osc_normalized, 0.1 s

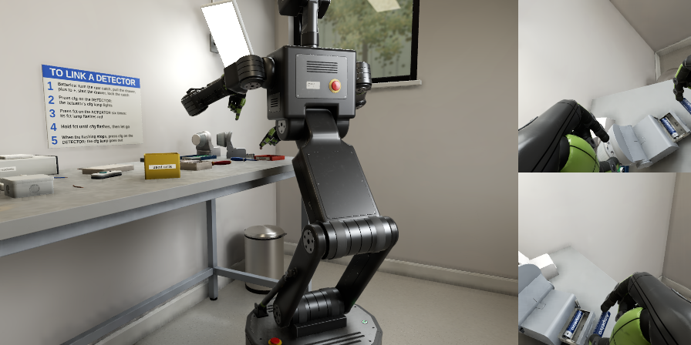R 510 6 917, 18 69 -70, 97 -25 1, 20, tips 15 22 124, 15 70 125, 7 44 68, -10 42 60, -22 40 54. L 511 132 1048, 5 22 -97, -97 25 0, 12, tips 15 -28 124, 15 -66 125, 7 -43 74, -10 -40 66, -22 -39 59. Base. Camera -1177 633 988, 93 -34 -12, -34 -94 -1

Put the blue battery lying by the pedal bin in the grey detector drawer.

[0.024, 0.064, -0.019, 0.000, 0.000, 0.000, 0.89, -0.001, 0.009, -0.002, 0.001, -0.013, -0.003, 0.000, 0.000, 0.000, 0.000, 0.000, 0.000, 0.000, 0.000, 0.000, 0.000, -0.002, 0.001, 0.000, 0.000, 0.000, 0.76, 0.000, 0.000, 0.000, 0.000, 0.000, 0.000, 0.000, 0.000, 0.000, 0.000, 0.000, 0.000, 0.000, 0.000, 0.000, 0.000, 0.000, 0.000]
